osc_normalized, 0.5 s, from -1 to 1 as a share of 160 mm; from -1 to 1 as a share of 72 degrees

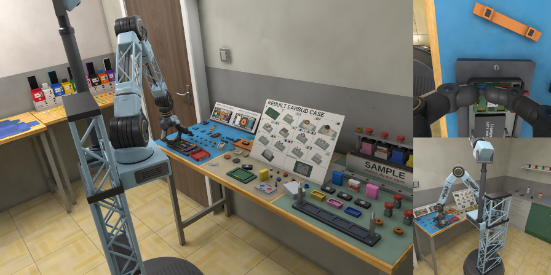R 377 476 27, 8 3 -100, 97 22 8, 6, tips 0 -16 158, 30 114 166, 0 13 161, -30 116 164. Camera -138 -1312 851, 34 85 -41, 90 -42 -12

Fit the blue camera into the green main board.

[0.000, 0.000, 0.000, 0.000, 0.000, 0.000, 0.87, 0.000, -0.020, 0.006, 0.000, -0.027, 0.032, 0.000, 0.032, 0.011, 0.000, 0.010, -0.006]
